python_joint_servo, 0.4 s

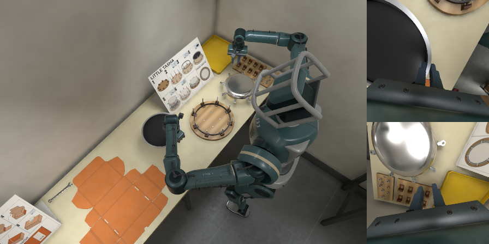R joints 76 74 -79 94 86 -88 -92, 439 -444 166, 0 -1 -100, 93 36 0, 22. L joints 88 44 -96 99 87 -83 -43, 475 196 149, 0 1 -100, -99 15 0, 10. Torso joints 474. Base. Camera 68 611 1381, 30 -38 -88, -84 -53 -6
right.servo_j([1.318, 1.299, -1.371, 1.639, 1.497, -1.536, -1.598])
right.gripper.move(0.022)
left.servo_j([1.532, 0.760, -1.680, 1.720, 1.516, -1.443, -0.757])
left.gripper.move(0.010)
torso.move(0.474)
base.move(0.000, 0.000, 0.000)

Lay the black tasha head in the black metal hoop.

right.servo_j([1.311, 1.297, -1.375, 1.637, 1.493, -1.525, -1.599])
left.servo_j([1.515, 0.775, -1.696, 2.058, 1.454, -1.449, -0.430])
left.gripper.move(0.000)
torso.move(0.477)
